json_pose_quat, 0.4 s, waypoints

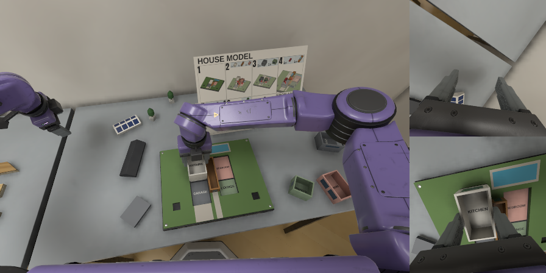R 421 21 872, 0 1 -100, 14 -99 -1, 59. L 545 482 933, 31 15 -94, 81 47 35, 76. Base. Head -1 55. Camera 123 -2 1434, 57 -1 -82, -3 -100 0
{"right": {"position": [0.421, 0.021, 0.872], "rotation": [0.004, -0.998, -0.069, 0.001], "gripper": 0.059}, "left": {"position": [0.545, 0.482, 0.933], "rotation": [0.098, 0.495, 0.851, 0.147], "gripper": 0.076}, "base": [0.000, 0.000, 0.000], "head": [-0.025, 0.959]}

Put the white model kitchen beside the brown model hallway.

{"right": {"position": [0.421, 0.021, 0.866], "rotation": [0.002, -0.997, -0.076, 0.001], "gripper": 0.050}, "left": {"position": [0.544, 0.482, 0.932], "rotation": [0.098, 0.488, 0.855, 0.146]}, "base": [0.000, 0.000, 0.001]}
